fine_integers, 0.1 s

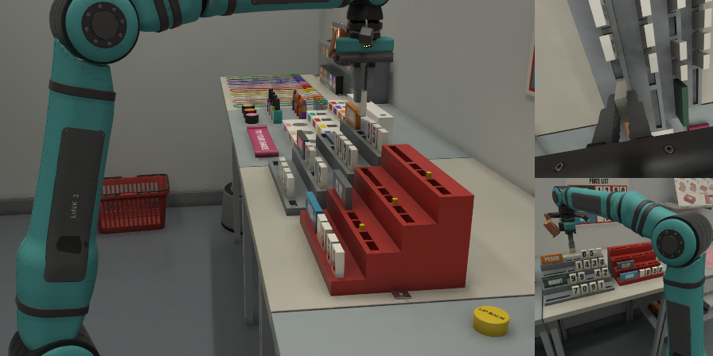R 565 451 197, 0 0 -100, -95 -30 0, 11. Camera 624 -823 432, -19 93 -31, 98 20 -1
56546,45078,19690,25339,-18538,-38,1079

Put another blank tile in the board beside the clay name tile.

56598,38958,21672,25304,-18537,-16,0
